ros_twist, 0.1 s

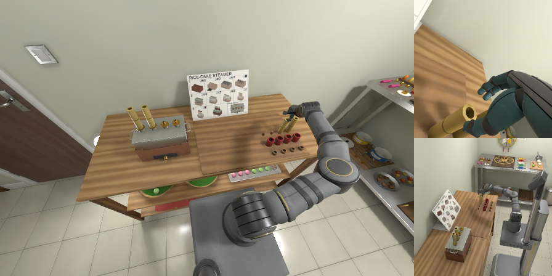R 505 -452 151, 15 -9 -98, 83 -54 18, 47, tips 12 10 105, 20 69 106, 6 69 105. Base. Camera 13 142 711, 61 -12 -79, -20 -98 0

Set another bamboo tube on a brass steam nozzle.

twist: {linear: {x: -0.002, y: -0.008, z: -0.100}, angular: {x: 0.00, y: 0.00, z: 0.00}}
gripper: {position: 0.047}
thumb: {thumb_x: 0.000, thumb_y: 0.000, thumb_z: 0.000}
index: {index_x: 0.000, index_y: 0.000, index_z: 0.000}
middle: {middle_x: 0.000, middle_y: 0.000, middle_z: 0.000}
cmd_vel: {linear: {x: 0.000, y: 0.000}, angular: {z: 0.00}}
